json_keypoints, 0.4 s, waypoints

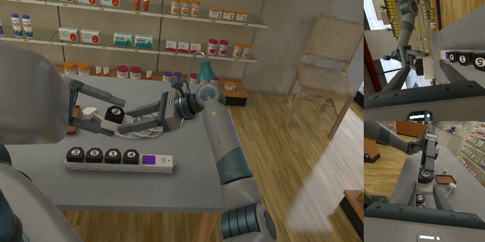R 463 340 183, -57 67 -46, 74 67 5, 54. L 442 361 195, 66 -70 -27, -20 19 -96, 102. Camera 57 -197 691, 63 51 -59, 69 -71 13
{"right": {"points": [531.4, 259.2, 238.3, 434.9, 315.3, 180.8, 490.2, 364.9, 184.4]}, "left": {"points": [362.7, 444.5, 227.7, 429.9, 372.1, 136.3, 454.5, 349.6, 253.3]}}

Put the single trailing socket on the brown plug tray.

{"right": {"points": [521.6, 273.7, 255.4, 452.9, 341.5, 177.2, 501.8, 379.9, 194.0]}, "left": {"points": [363.0, 454.5, 233.9, 431.6, 390.2, 137.6, 479.2, 388.5, 249.6]}}
